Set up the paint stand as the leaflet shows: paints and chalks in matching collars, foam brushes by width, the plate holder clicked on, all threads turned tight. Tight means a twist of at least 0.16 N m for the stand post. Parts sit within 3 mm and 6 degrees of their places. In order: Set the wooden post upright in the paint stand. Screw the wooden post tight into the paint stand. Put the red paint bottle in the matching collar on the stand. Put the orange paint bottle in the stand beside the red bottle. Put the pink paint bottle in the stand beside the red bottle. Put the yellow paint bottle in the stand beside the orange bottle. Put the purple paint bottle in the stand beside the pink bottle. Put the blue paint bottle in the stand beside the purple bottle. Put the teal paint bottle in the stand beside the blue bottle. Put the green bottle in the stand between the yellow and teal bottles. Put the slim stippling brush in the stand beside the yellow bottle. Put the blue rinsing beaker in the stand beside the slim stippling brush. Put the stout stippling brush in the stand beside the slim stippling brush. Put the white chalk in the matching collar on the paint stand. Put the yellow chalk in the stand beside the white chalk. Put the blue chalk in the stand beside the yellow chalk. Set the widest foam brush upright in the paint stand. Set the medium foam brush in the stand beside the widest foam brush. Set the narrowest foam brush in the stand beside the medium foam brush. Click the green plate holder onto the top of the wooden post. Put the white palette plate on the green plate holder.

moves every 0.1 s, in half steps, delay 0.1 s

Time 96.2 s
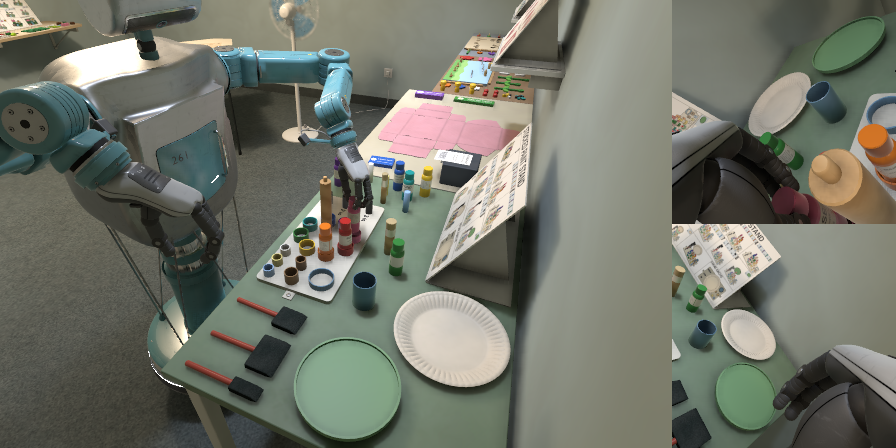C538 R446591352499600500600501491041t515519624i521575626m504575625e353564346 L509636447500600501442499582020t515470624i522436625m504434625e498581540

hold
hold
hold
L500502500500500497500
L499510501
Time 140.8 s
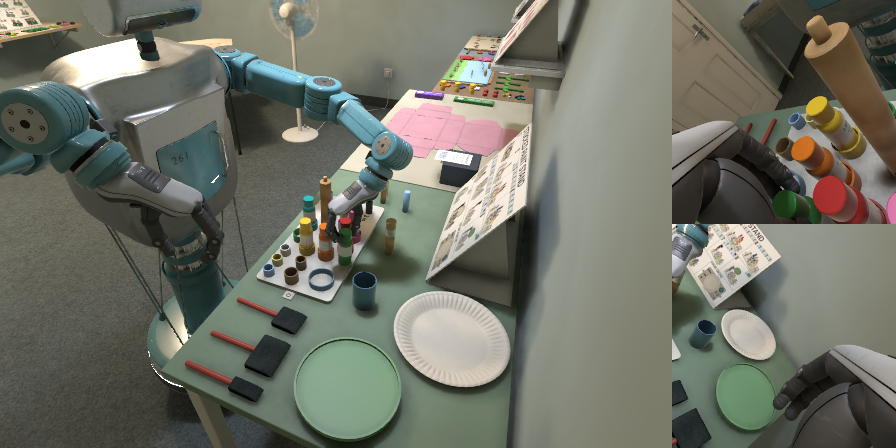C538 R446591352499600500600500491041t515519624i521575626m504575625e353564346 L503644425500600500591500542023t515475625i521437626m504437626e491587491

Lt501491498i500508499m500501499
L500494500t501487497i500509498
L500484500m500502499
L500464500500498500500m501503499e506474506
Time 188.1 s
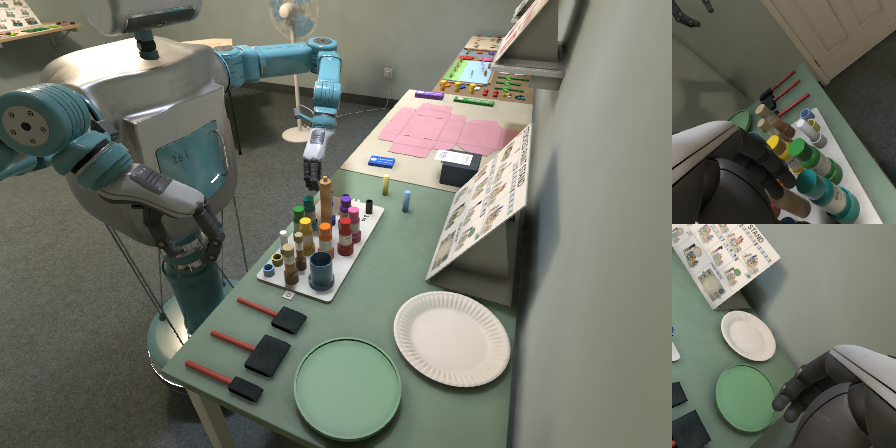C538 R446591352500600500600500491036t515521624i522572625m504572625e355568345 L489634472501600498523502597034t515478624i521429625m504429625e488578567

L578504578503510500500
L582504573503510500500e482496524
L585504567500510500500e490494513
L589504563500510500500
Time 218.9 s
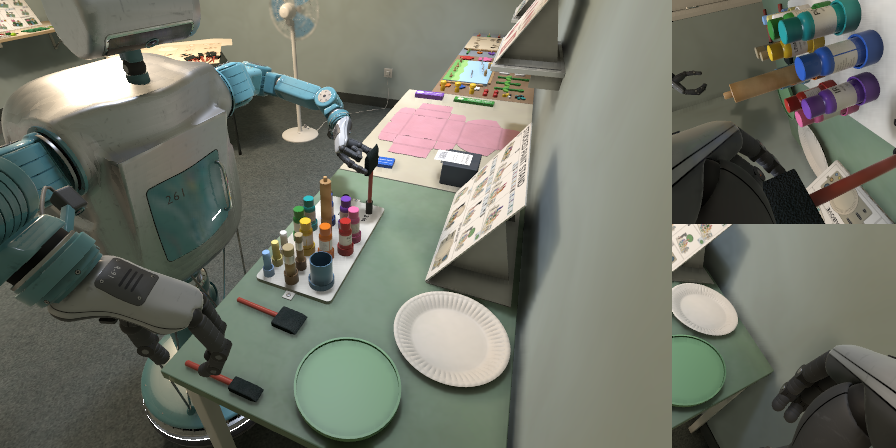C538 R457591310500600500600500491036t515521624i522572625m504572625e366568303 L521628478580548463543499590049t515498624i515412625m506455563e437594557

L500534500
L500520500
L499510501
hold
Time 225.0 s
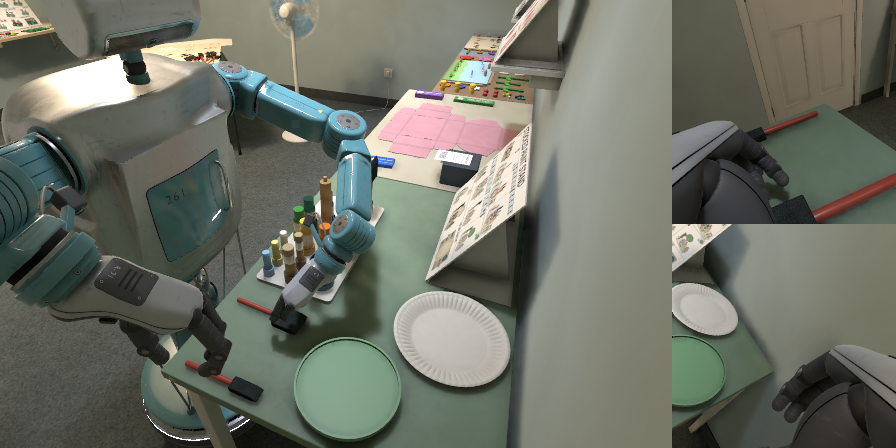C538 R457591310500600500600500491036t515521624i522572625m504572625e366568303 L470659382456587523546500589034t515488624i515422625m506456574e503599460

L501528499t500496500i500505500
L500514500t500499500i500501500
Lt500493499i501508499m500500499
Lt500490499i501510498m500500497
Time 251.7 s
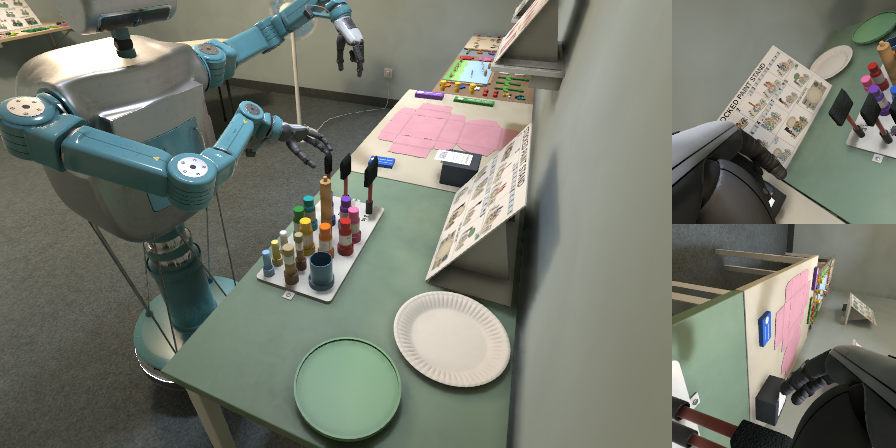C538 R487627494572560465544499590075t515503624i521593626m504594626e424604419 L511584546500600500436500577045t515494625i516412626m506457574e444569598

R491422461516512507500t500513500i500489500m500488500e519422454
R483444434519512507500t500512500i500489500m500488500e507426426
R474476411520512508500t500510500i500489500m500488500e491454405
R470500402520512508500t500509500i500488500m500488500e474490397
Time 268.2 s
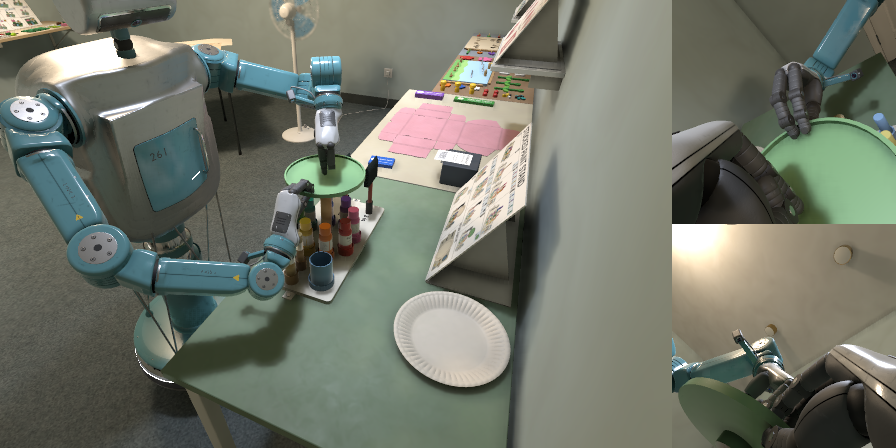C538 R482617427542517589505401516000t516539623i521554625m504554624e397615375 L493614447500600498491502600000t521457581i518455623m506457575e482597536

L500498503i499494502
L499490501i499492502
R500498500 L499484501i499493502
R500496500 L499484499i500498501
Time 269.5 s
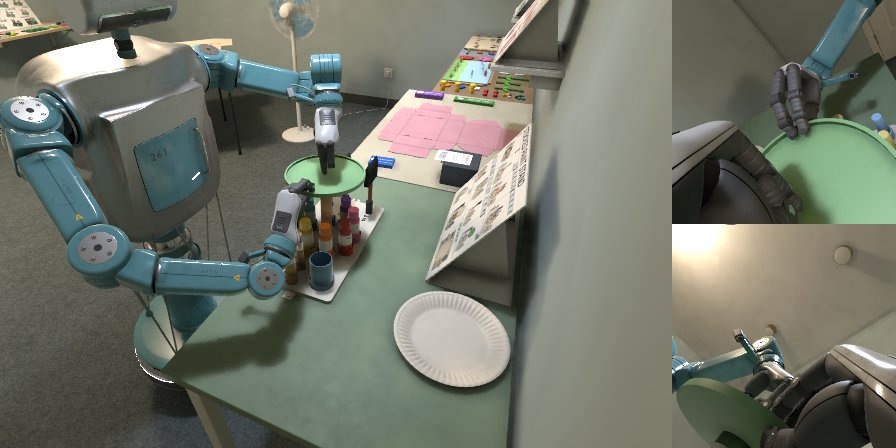C538 R482617427542517589505401516003t515537624i521555625m504554625e397614374 L492614448500600500491500600000t522456580i517453624m506457575e483596536

Rt500498500i500503500m500503500 L501518501
R500500500t500493500i500508500m500508500
R500498500m500508500 L500514503
Rt500495500m500506501 L500502503
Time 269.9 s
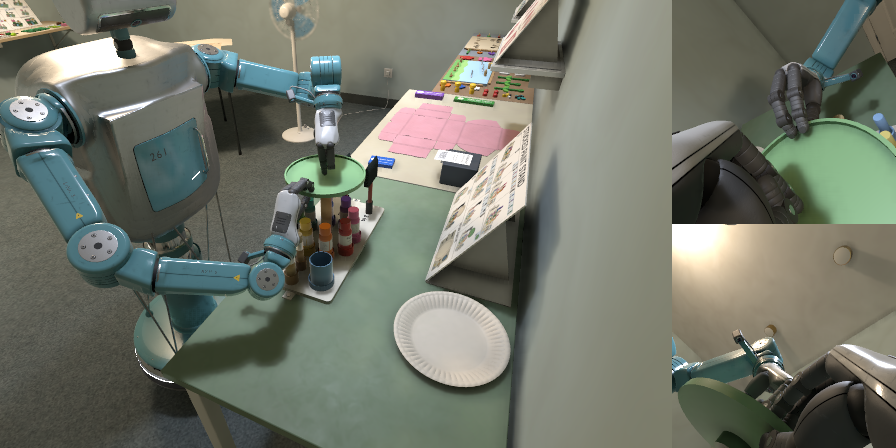C538 R482617427542517589505401516014t515532624i521561625m504561624e397614374 L493614447500600499491501600000t522456580i518454624m506457575e483596536

R501498499i500502500 L500486503i499496501
Ri500501500 L499466501
R500496500 L499452501i500498501
L500466500i500498501
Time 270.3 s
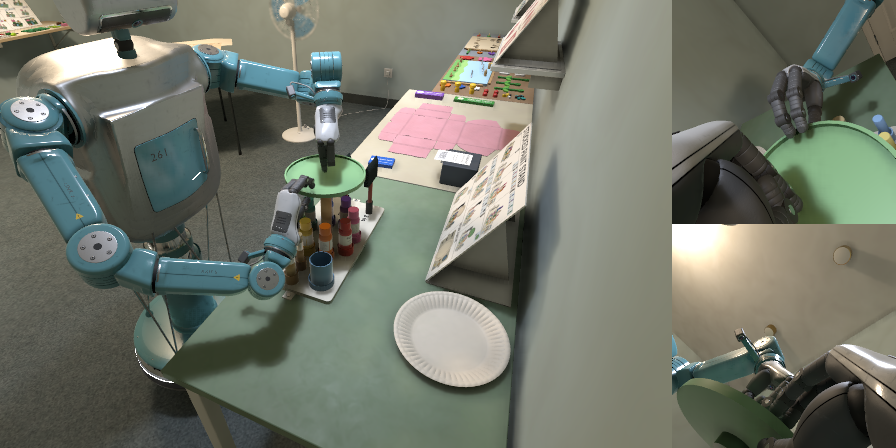C538 R482617427542517589505401516021t515529624i521564625m504565625e397613374 L492611448500600500491500600000t522456580i517453624m506457575e483594535

Li500499500
R500502500
hold
R499500499t500501500i500499500m500498500 L500498500
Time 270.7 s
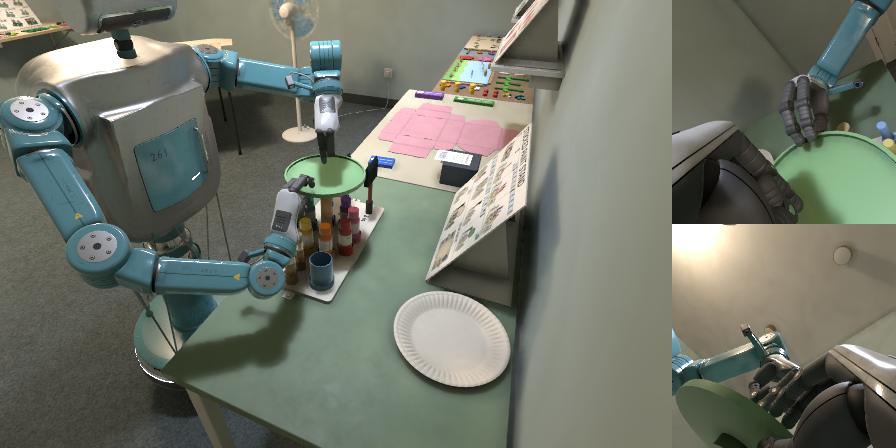C538 R482616427542517589505401516021t515529624i521565625m504565625e397613374 L492606448500600500491500600000t522456580i518455624m506457575e484592534

R497498492t500504499i500498499 L500494503i500498501
R494496483t500501500i500499500m500499500 L502490510500496500500
R487486471499502501500t500504499i500498499m500499499 L505488527500492500500
R482474461496506502500t501509498i499495499m500497499 L508488547500488500500i499499500
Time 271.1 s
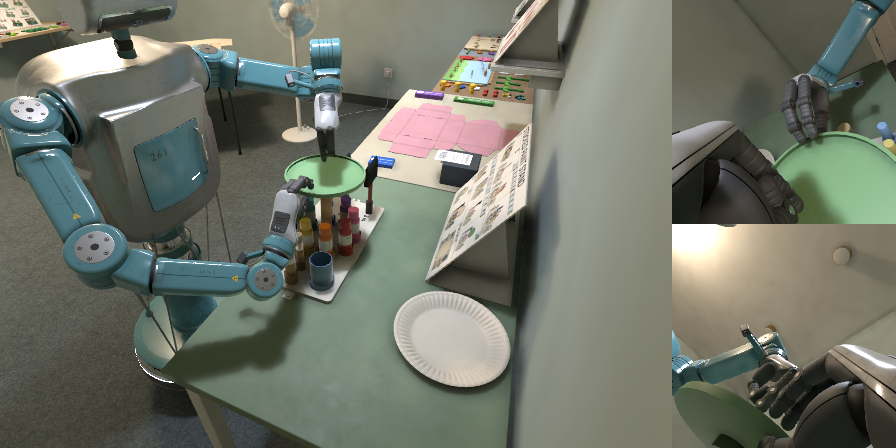C538 R481616425542517589505401516017t515531624i521563625m504563625e396613373 L493605449500600500490500600000t522456580i518454624m506457575e484591535

R483464454492518503500t500499501i500500501m500501500 L513486570500482500500
R493460452489528506500t500500501i500501500m500499500 L516484585500476500500
R510468449486532509500t499495502i500503501m500502501 L516482593500474500500
R529482447487532510500 L518484594500474500500i500498501
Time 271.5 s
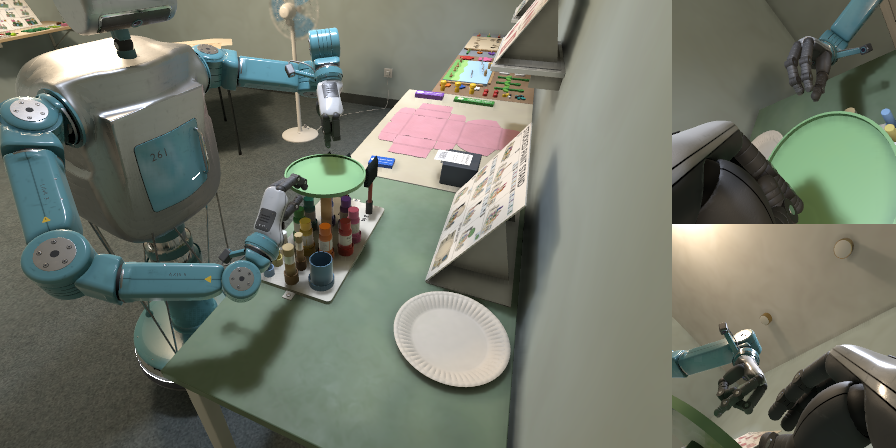C538 R479608414554525581512403522014t516533624i521562625m504562625e384607361 L496602465500600499475501597000t522456580i518455624m506457575e481590552

R538492448487532510500 L518484594501474501500
R541496448489534512500t500499500 L516482593501474501500
R541498448489534512500 L516482593501474501500
R541498451489532512500 L518482592500474500500
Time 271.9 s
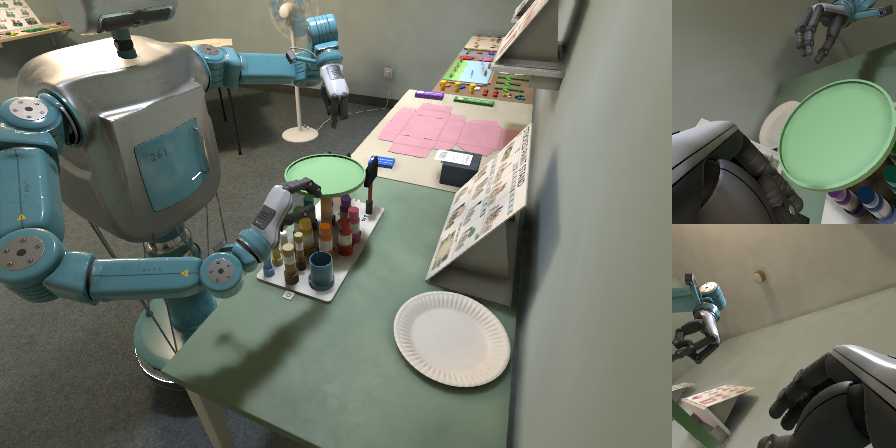C538 R487607403567535565524406526018t515531625i521564625m504564625e381604359 L499598482500600499459501591000t522456580i518453624m506457575e476588565

R544498451490534513500 L519484593500474500500
R544498451492534514500 L518484594501474501500
R543498450492534514500 L518482594501474501500
R544500451492534514500 L516482590501474499500
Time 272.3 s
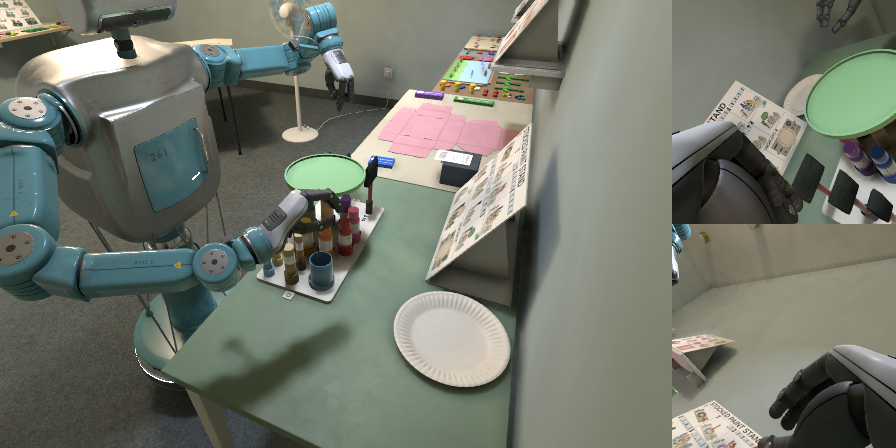C538 R498607391577547542541412524018t515531625i521564625m504564625e382600357 L503594505500600499440501580000t522456580i518453624m506457575e463581584

R541506454495534514500 L513486573501480499500
R539518457496534516500 L510490554500486500500
R530538468496532516500 L506496528501492501500
R521556484496532516500
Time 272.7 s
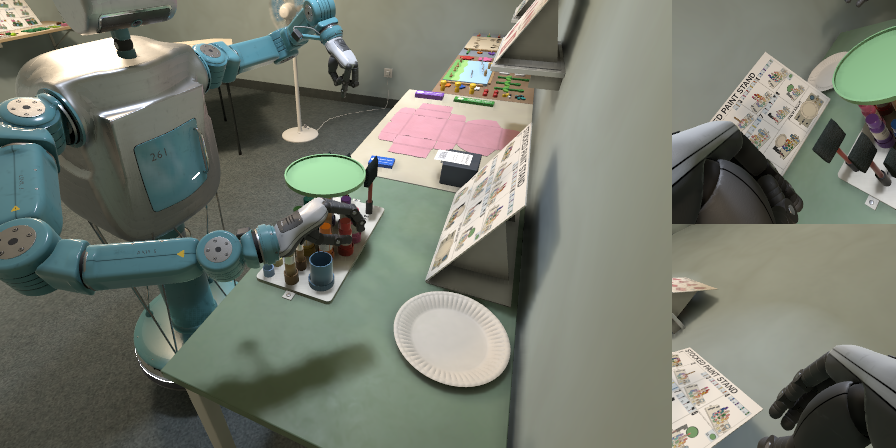C538 R506610380579557521555418515018t515531625i521564625m504564626e385600359 L506591519501600499429501571000t522456580i518453624m506457575e454576592

R511566494498534517500
R506566500499532516500
R503558503499528513500
R501548501500524511500
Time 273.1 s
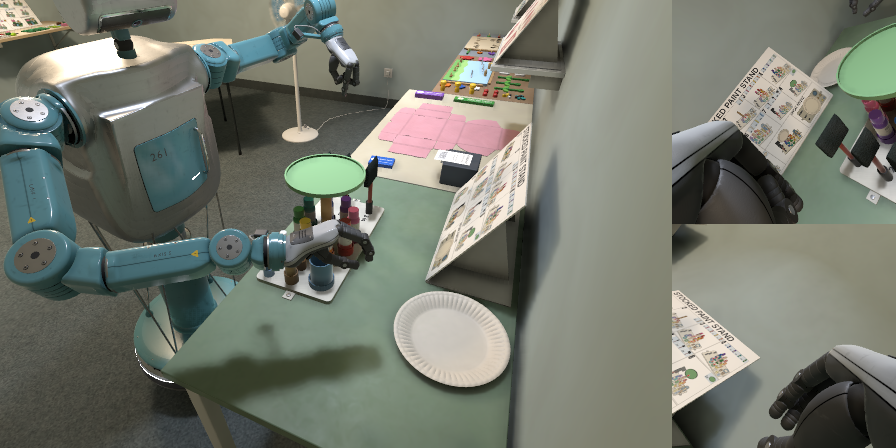C538 R508624378574567502567426502018t515531625i521564625m504564626e385612365 L506591520500600500429500571000t522456580i518453624m506457575e455576591

R501534501500516508500
R499524501499510504500
R500514500
R500506500500502500500 L500500500
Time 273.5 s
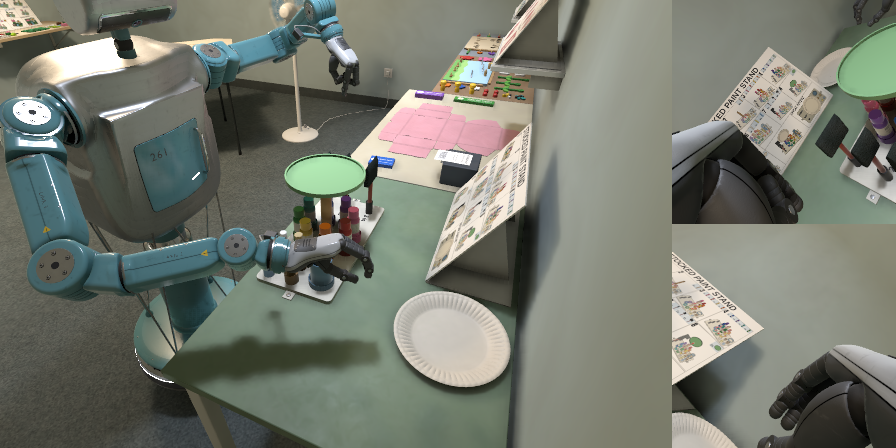C538 R508631378570571494570429495018t515531625i521564625m504564626e386617368 L506591520500600500429500571000t522456580i518453624m506457575e455576591

R500500500
hold
hold
hold
B505500500
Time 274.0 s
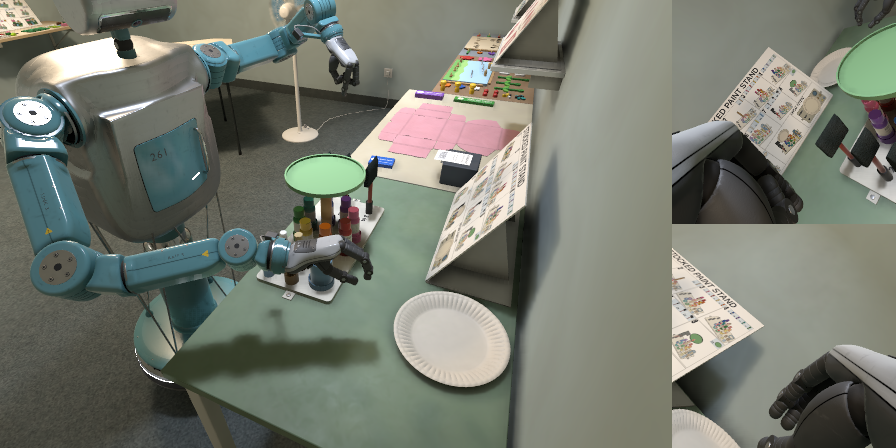C538 R508631378571571494570429494018t515531625i521564625m504564626e386617369 L506591520500600500429500571000t522456580i518453624m506457575e455576591

B517502500
B530504500
B536505500
B533505500
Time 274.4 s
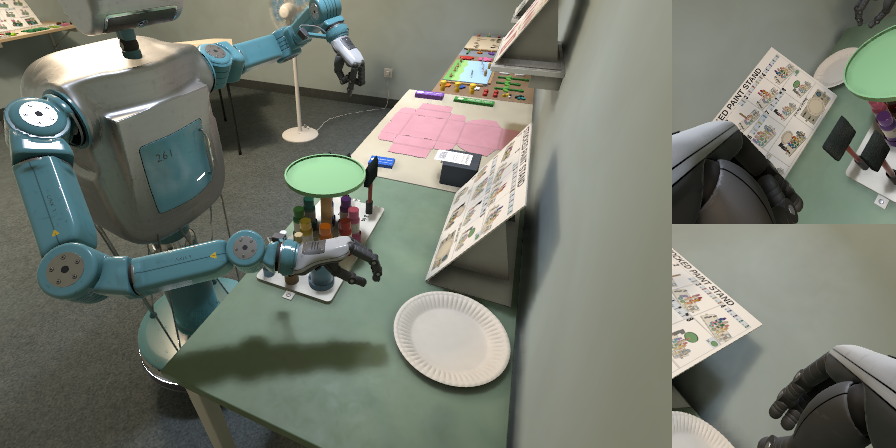C538 R517631375571571494570429494018t515531625i521564625m504564626e396617365 L514591516500600500429500571000t522456580i518453624m506457575e465576587

B519503500
hold
hold
hold
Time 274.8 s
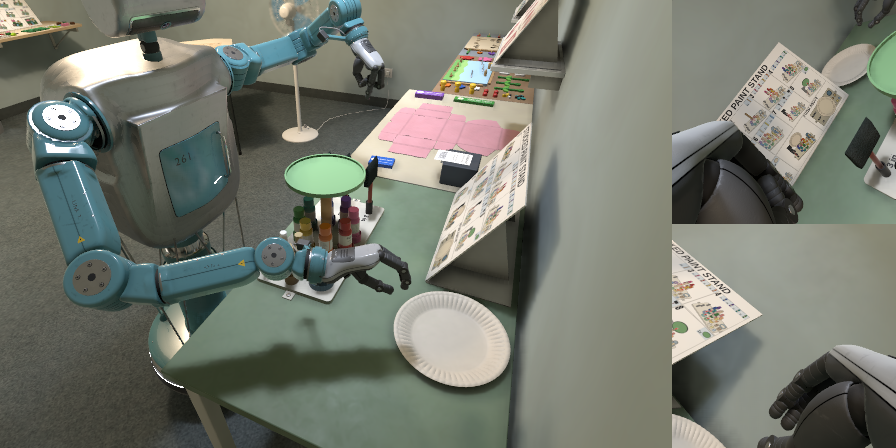C538 R524632372570571494570429494018t515531625i521564625m504564626e401617363 L522592514500600500429500571000t522456580i518453624m506457575e470576586

hold
hold
hold
hold
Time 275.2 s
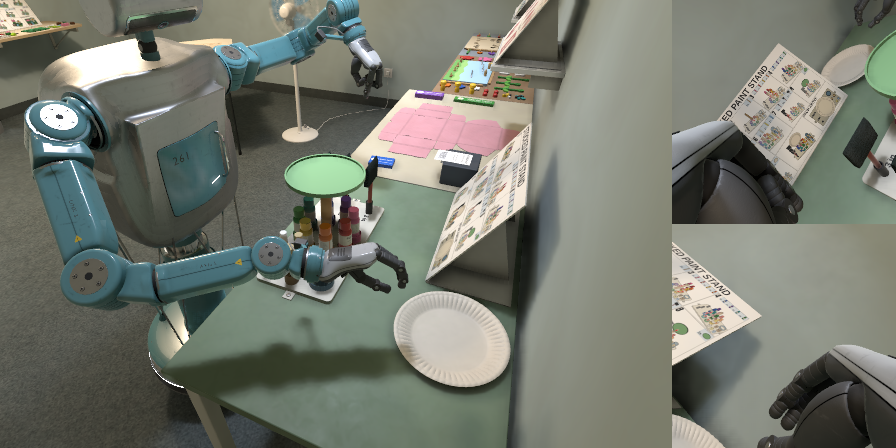C538 R523631372571571494570429494018t515531625i521564625m504564626e401617363 L521592514500600500429500571000t522456580i518453624m506457575e470576586

hold
R500516500
R500536500
R500558500
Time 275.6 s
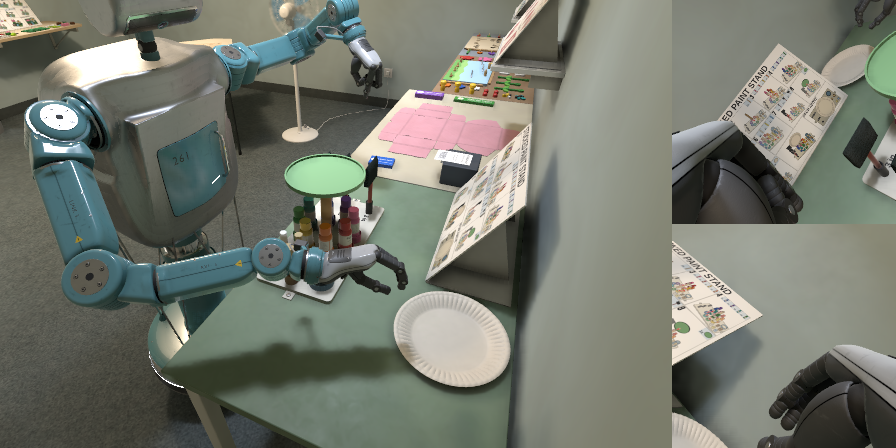C538 R523635372570571494570429494018t515531625i521564625m504564626e401619365 L521591514500600500429500571000t522456580i518453624m506457575e470576586

R499568501
R499572501
R500564500
R501548501
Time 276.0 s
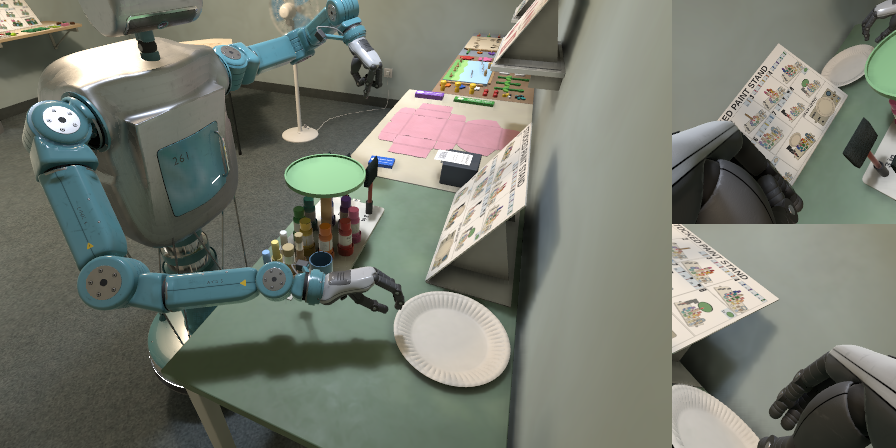C538 R523649372571571494570429494018t515531625i521564625m504564626e400627372 L521591514500600500429500571000t522456580i518453624m506457575e470576586

R500530500
R500514500
R500506500
hold
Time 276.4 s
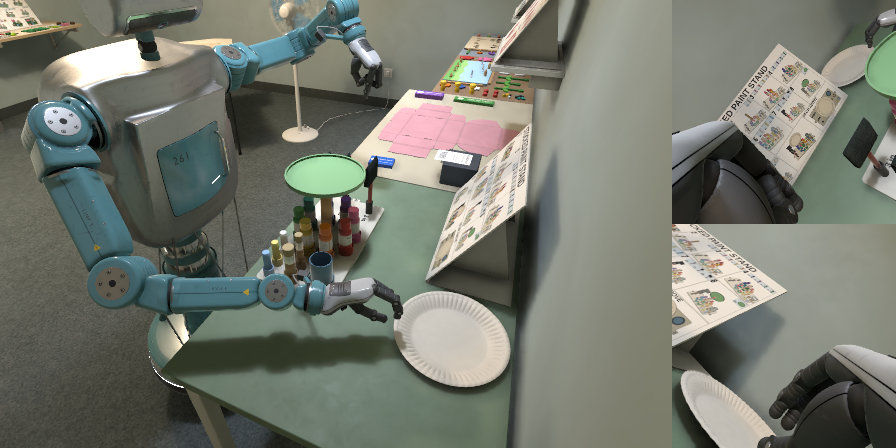C538 R523654373571571494570429494018t515531625i521564625m504564626e401629375 L521591514500600500429500571000t522456580i518453624m506457575e470576586

hold
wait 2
R499498501
hold
R499500501
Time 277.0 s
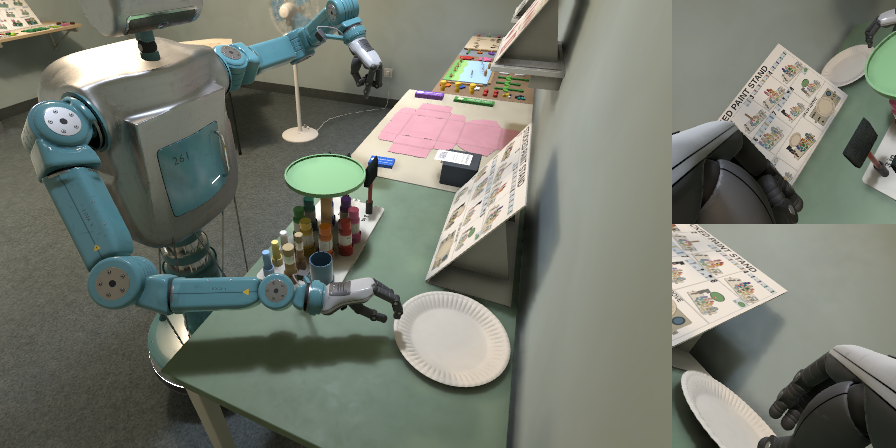C538 R523653373571571494570429494018t515531625i521564625m504564626e400630375 L521591514500600500429500571000t522456580i518453624m506457575e470576586

hold
hold
R501520496501500501500
R503542494
R506546497
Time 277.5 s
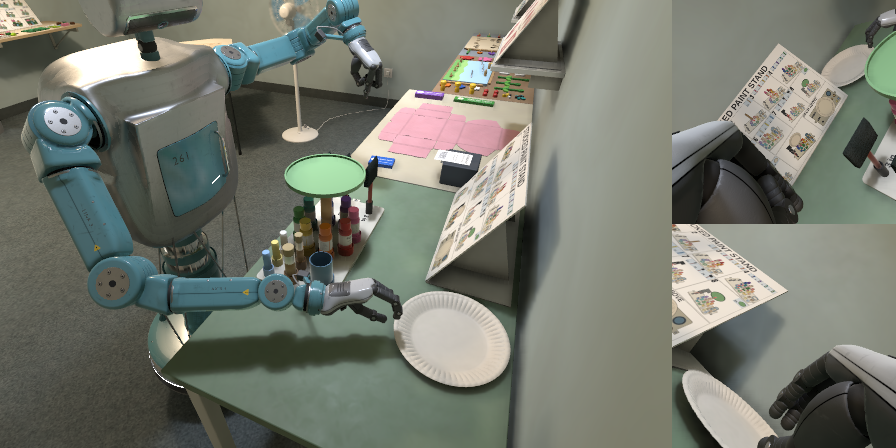C538 R523656372570571494571430494018t515531625i521564625m504564626e401631377 L521591514500600500429500571000t522456580i518453624m506457575e470576586

R510536498
R517522500
R521512498
R521504498
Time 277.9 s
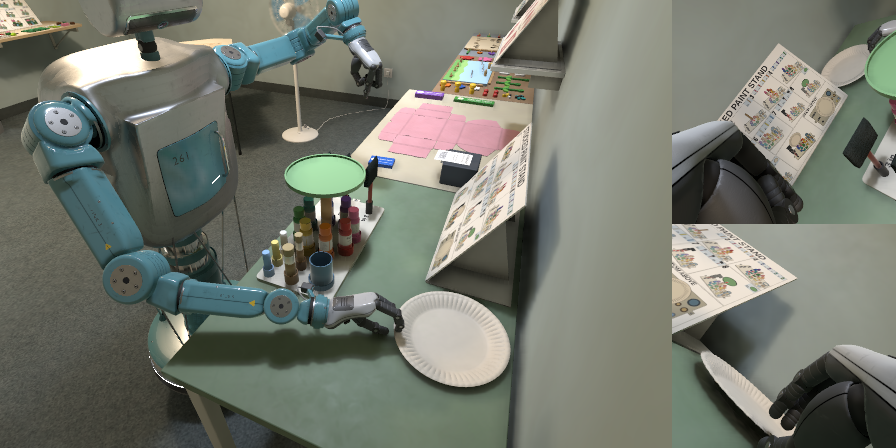C538 R526663372570571494571430494018t515531625i521564625m504564626e406631382 L521591514500600500429500571000t522456580i518453624m506457575e470576586

R517500500
R508500500
Rt500499500
R501500499
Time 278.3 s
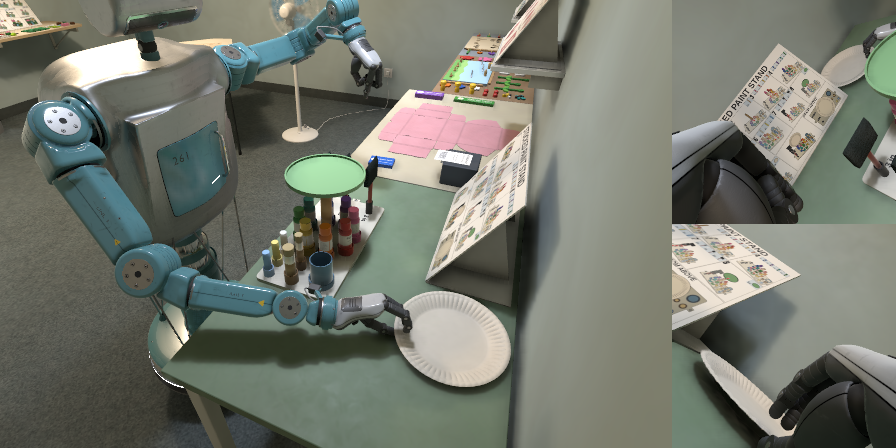C538 R528664372570571494571430494018t515531625i521564625m504564626e409630383 L521591514500600500429500571000t522456580i518453624m506457575e470576586

hold
hold
Rt500503500i500497500m500497500
Rt500505500i500495500m500495500
Rt500505500i500495500m500494500
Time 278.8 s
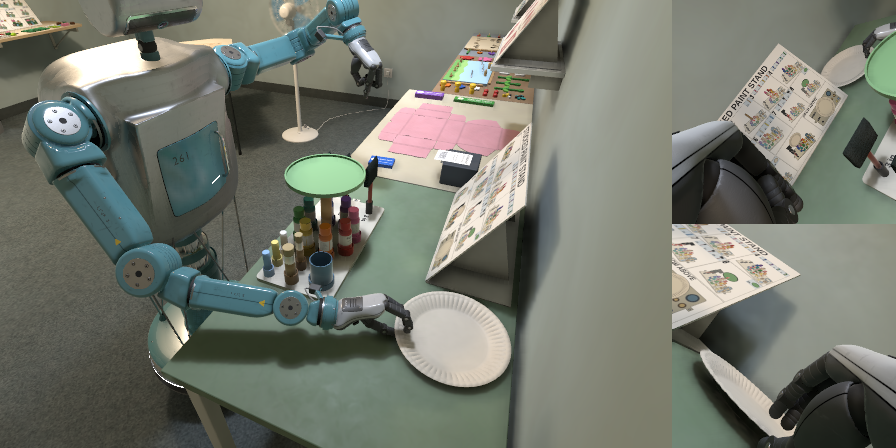C538 R529663372570571494571430494017t515531625i521563625m504563626e409630383 L521591514500600500429500571000t522456580i518453624m506457575e470576586

Rt500505500i500495500m500494500
Rt500505500i500495500m500494500
Rt500505500i500495500m500494500
Rt500505500i500494500m500495500
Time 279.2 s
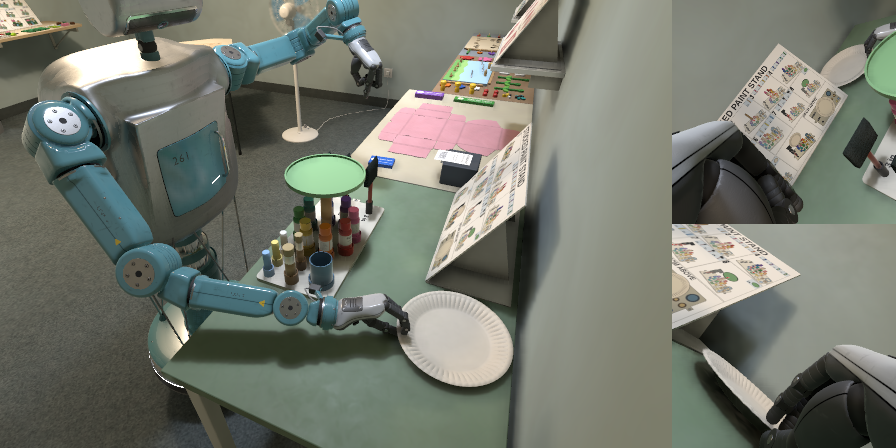C538 R529664372570571494571430494003t515537625i521556626m504555626e409630383 L521591514500600500429500571000t522456580i518453624m506457575e470576586

Rt500504499i500498499m500498499
Rt501510496i500495497m500497497
Rt502516493i499492496m500495496
Rt502517493
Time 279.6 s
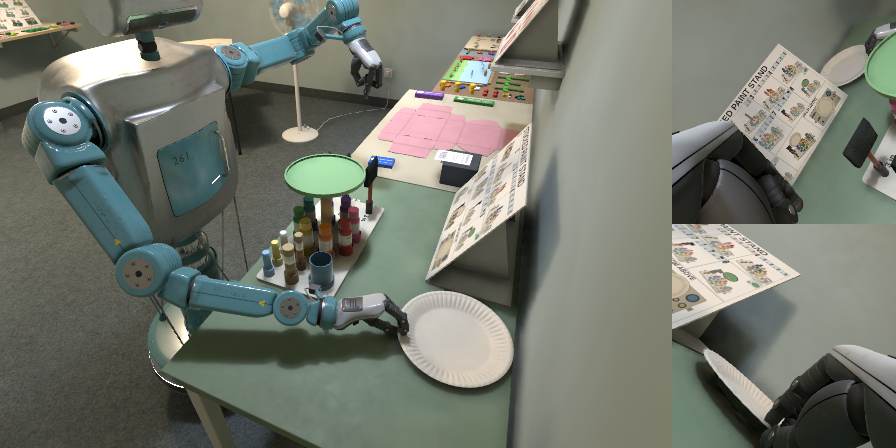C538 R529663372570571494571430494000t515539625i521553625m504554626e409630383 L521591514500600500429500571000t522456580i518453624m506457575e470576586

Rt501516494i499492497m501493497
hold
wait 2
R500496500500500497500
R500488500500500494500
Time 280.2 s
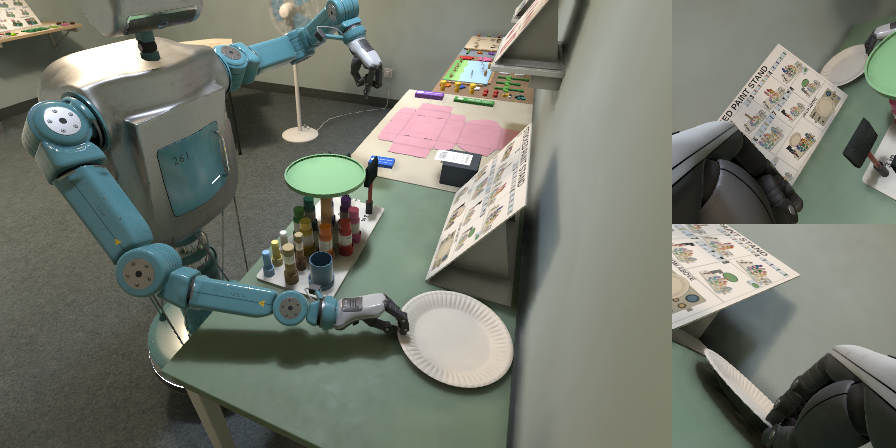C538 R529663372571571494570429494000t515539624i520553625m505554625e409631384 L521591514500600500429500571000t522456580i518453624m506457575e470576586

R499474501500500486500
R499460501498500479500
R497450500497500472500
R497444500498500468500
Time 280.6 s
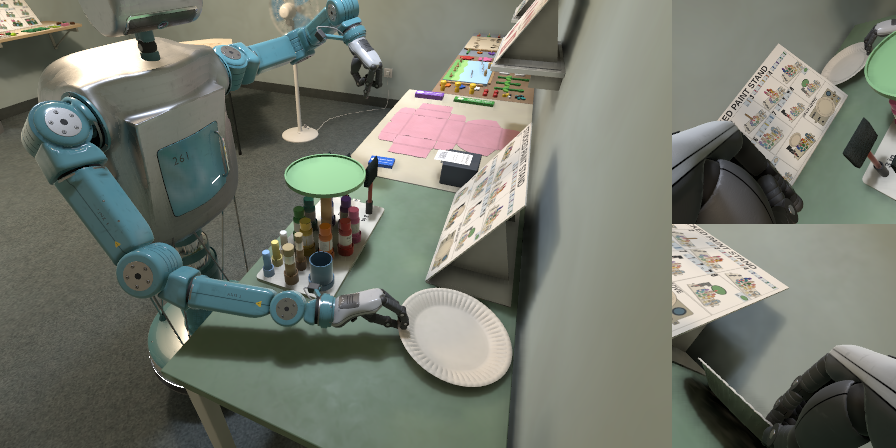C538 R529656372579561494561421495000t515541624i520553625m505553625e407634388 L521591514500600500429500571000t522456580i518453624m506457575e470576586

R496436502498500465500
R493430499496500463500t501512495i500491496
R489424500498500462500
R486416500498500462500
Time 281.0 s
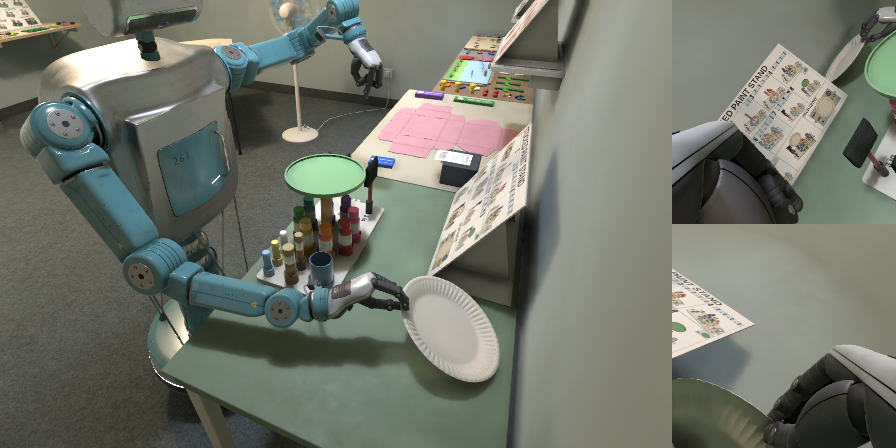C538 R528641372592539493539408497000t515543623i521553625m505553625e407637393 L521591514500600500429500571000t522456580i518453624m506457575e470576586

R482410502498502462500
R476406502496502463500e502508524
R473404502498500468500
R473404502499496472500
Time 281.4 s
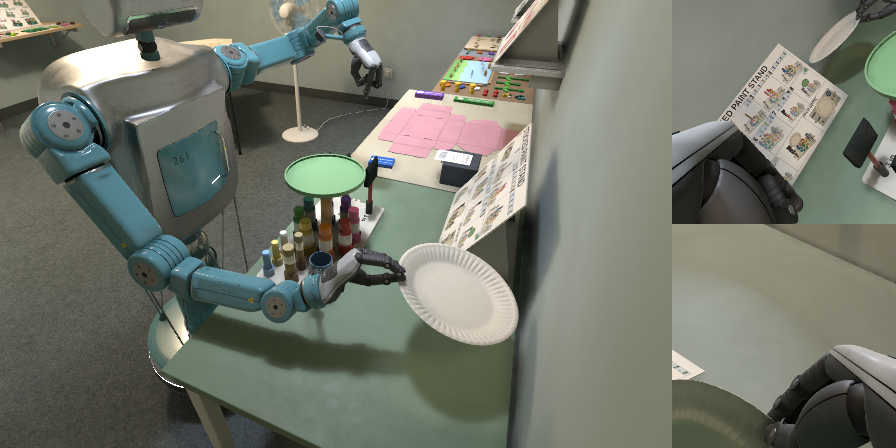C538 R524621372599513491513401499000t515542623i521553625m505553625e406639397 L521591514500600500429500571000t522456580i518453624m506457575e470576586

R482406499500484480500
R489410500500470492500
R485420513500464497500
R471436530500462497500
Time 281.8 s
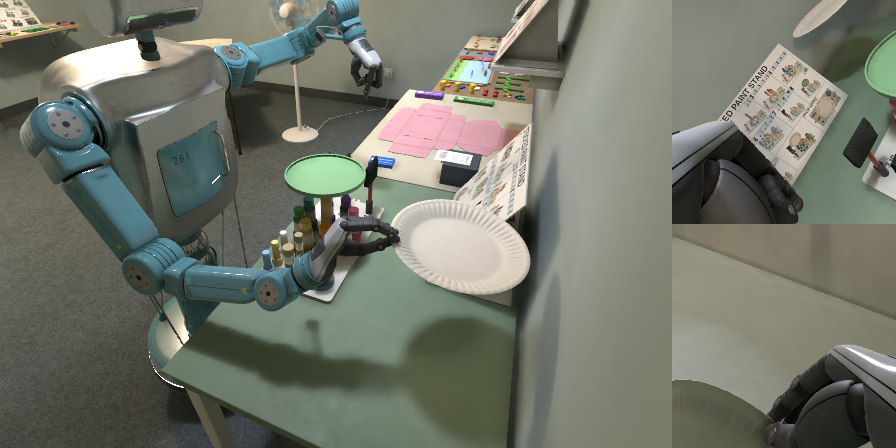C538 R520600373600501506501400500000t515542623i521553625m505553625e405635386 L521591514500600500429500571000t522456580i518453624m506457575e470576586

R457464548500462497500
R449486559501462499500
R446498562501462499500
R445500563500462497500
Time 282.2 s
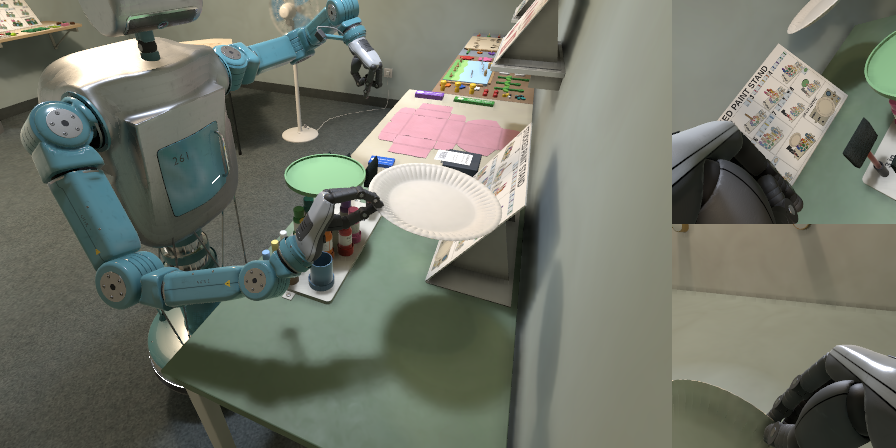C538 R510593385594500533500400499000t515542623i521553625m505553625e397633378 L521591514500600500429500571000t522456580i518453624m506457575e470576586

R446502565500462497500
R448500563503462497500
R448500563503462497500
R448502563501462499500
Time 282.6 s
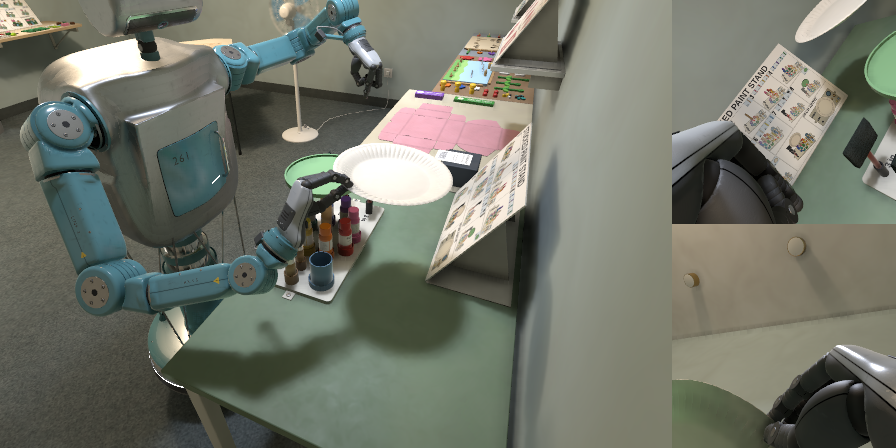C538 R498593400582498558499400498000t515542623i521553625m505553625e392633374 L521591514500600500429500571000t522456580i518453624m506457575e470576586

R448500563500462497500
R449502565500462497500
R450510563501462499500t501510496
R456522558501462499500e503506511
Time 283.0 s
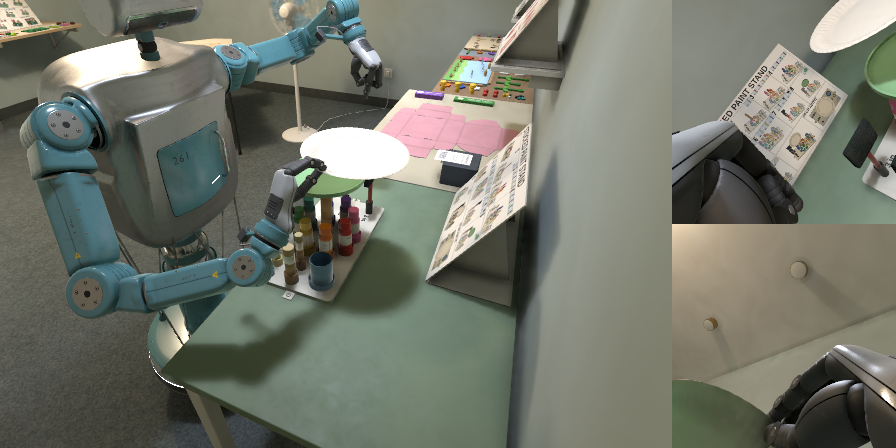C538 R486594414563496578498400497000t515542623i521553625m505553625e390633373 L521591514500600500429500571000t522456580i518453624m506457575e470576586

R471538539501466499500
R489548517501474499500
R499544504501484499500
R500532500500492500500
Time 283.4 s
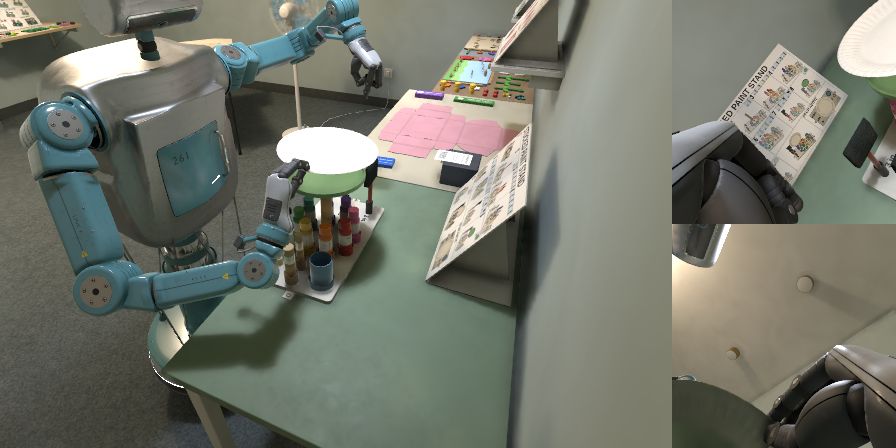C538 R481601422545495589498400495000t515542623i521553625m505552625e393634376 L521591514500600500429500571000t522456580i518453624m506457575e470576586

R499516501
hold
hold
hold
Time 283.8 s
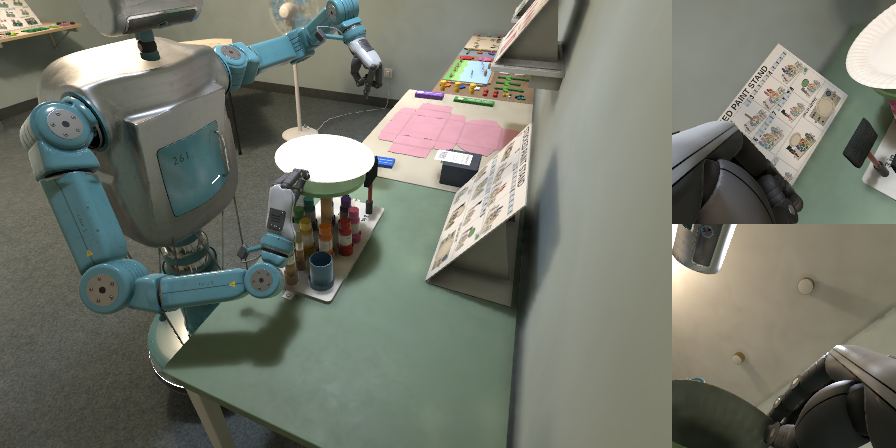C538 R480605422542495590498400495000t515542623i521553625m505552625e394634377 L521591514500600500429500571000t522456580i518453624m506457575e470576586

R500518497498500496500
R497534497497498492500
R499534499
R500526500498500496500
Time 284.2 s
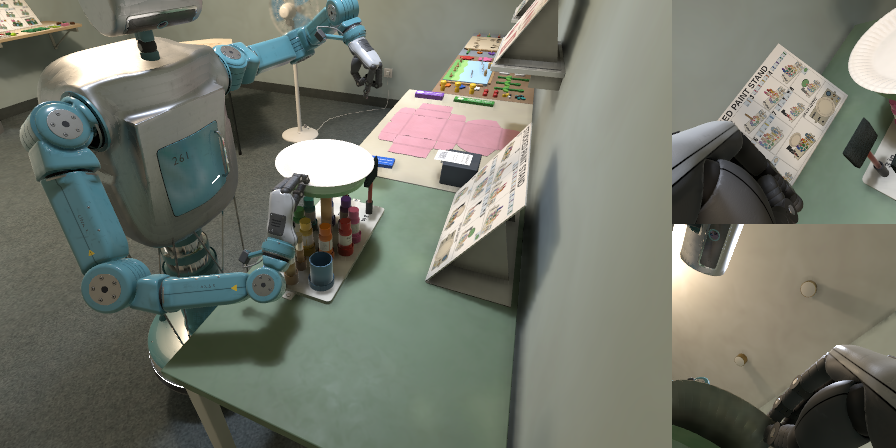C538 R480610421541494591494400496000t515542623i521553625m505552625e395635378 L521591514500600500429500571000t522456580i518453624m506457575e470576586

R500518500
R500510500
R500504500
Rm500494496
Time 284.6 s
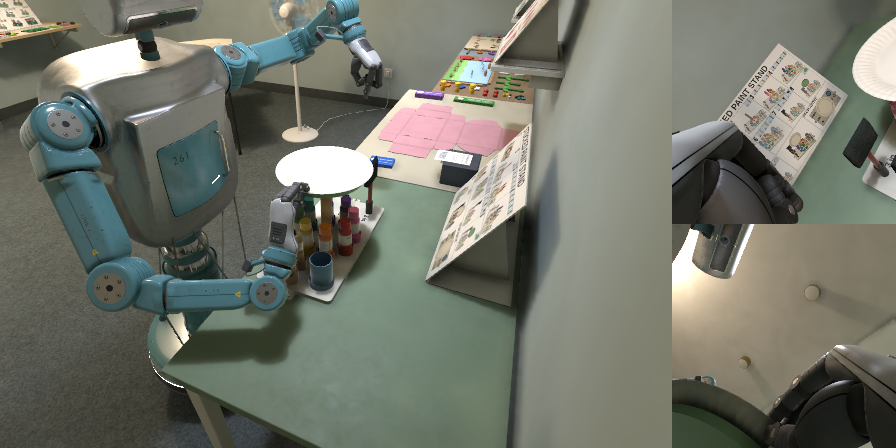C538 R480613421542494591493400497000t515542623i521553625m505552625e396635379 L521591514500600500429500571000t522456580i518453624m506457575e470576586

hold
hold
Rt500505499i500495499m500497499
R500498500t500501500i500499500m500500501
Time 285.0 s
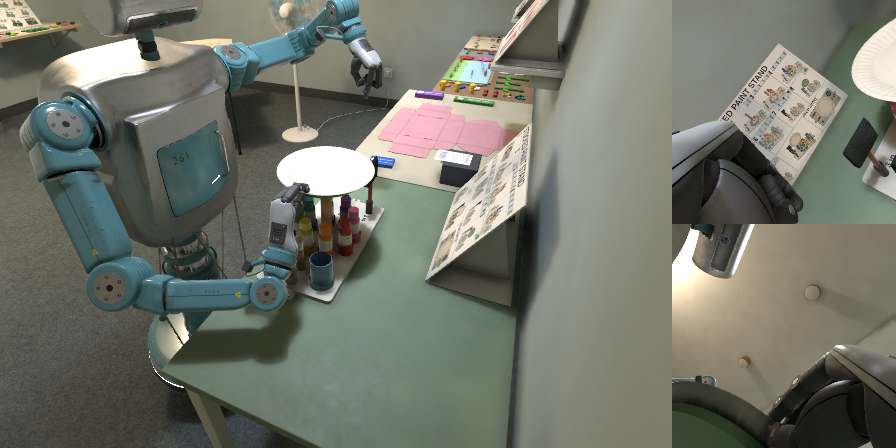C538 R480613421541494591493400497000t515542623i521553625m504552624e396635379 L521591514500600500429500571000t522456580i518453624m506457575e470576586

Rt500499500i500501500m500501500
R500498500t500499499i500502499m500502499
Rt500498499i500502499m500502499
R500498500t500497500i500503500m500503500
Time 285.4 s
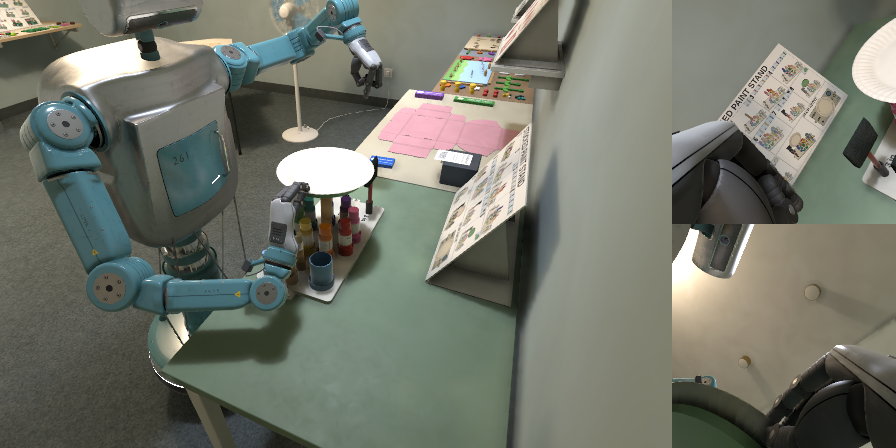C538 R480613422542494591493400497000t515540623i521555625m504554625e396635379 L521591514500600500429500571000t522456580i518453624m506457575e470576586

Rt500490501i500509501m500510501
hold
Rt500492501i500506500m500507500
hold
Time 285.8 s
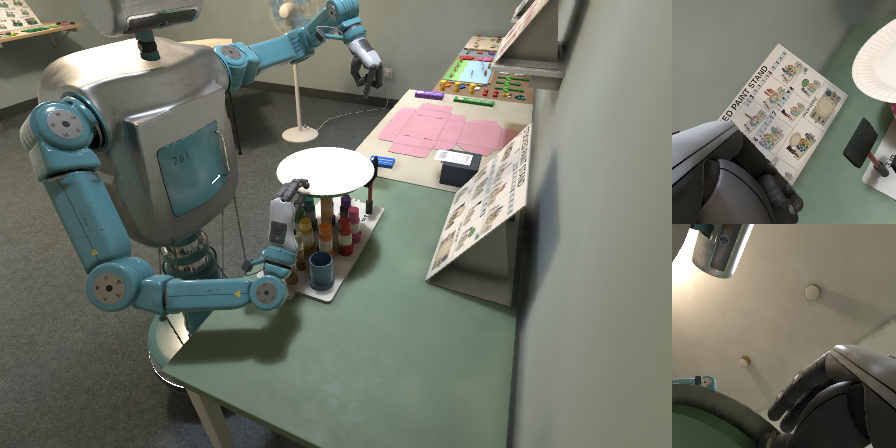C538 R480612421542494591493400497017t515531624i521563625m504564625e396635379 L521591514500600500429500571000t522456580i518453624m506457575e470576586

R499500499i500502500
R496500493t500493500i500507500m500506500
R493502485t500488500i500512500m500512500
R488502472
